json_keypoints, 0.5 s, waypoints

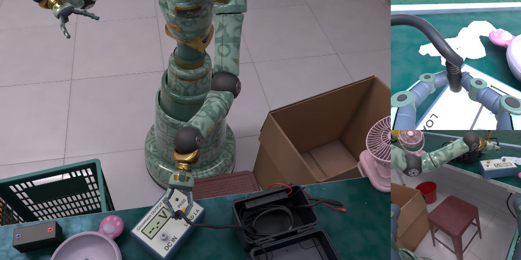R 351 -100 268, 5 97 -24, 100 -6 -3, 83, tips 0 -50 96, 0 49 97. L 575 398 119, 81 44 -38, 48 -88 3, 4, tips 0 7 95, 0 -8 96. Camera 806 612 850, -49 -35 -80, -59 80 1
{"right": {"points": [345.2, -216.1, 296.1, 299.7, -96.6, 269.3, 402.7, -102.7, 266.1], "thumb": [0.0, -49.5, 96.5], "index": [0.0, 49.0, 96.9]}, "left": {"points": [477.7, 345.1, 165.3, 581.2, 387.0, 119.6, 569.5, 408.1, 118.9], "thumb": [0.0, 7.1, 95.1], "index": [0.0, -8.0, 95.8]}}

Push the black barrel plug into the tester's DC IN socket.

{"right": {"points": [345.1, -216.5, 296.0, 299.6, -97.0, 269.1, 402.6, -103.0, 266.1]}, "left": {"points": [509.8, 343.8, 145.4, 615.3, 378.3, 98.8, 607.4, 396.7, 98.8], "thumb": [0.0, -14.2, 80.7], "index": [0.0, 22.7, 71.3]}}
